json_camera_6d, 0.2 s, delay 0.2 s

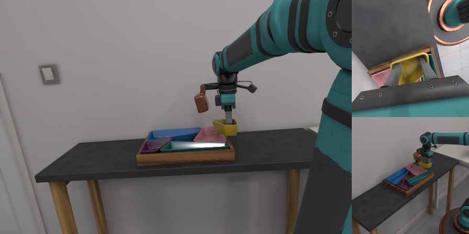R 198 29 779, 10 96 25, -22 26 -94, 50. Camera 348, -9 -96 -25
{"arm": {"position": [0.198, 0.029, 0.779], "rotation": [0.969, -0.043, -0.244, -0.224, 0.263, -0.938], "gripper": 0.050}}

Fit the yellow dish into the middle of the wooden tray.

{"arm": {"position": [0.118, 0.031, 0.804], "rotation": [0.518, 0.164, -0.839, -0.850, 0.208, -0.484], "gripper": 0.052}}
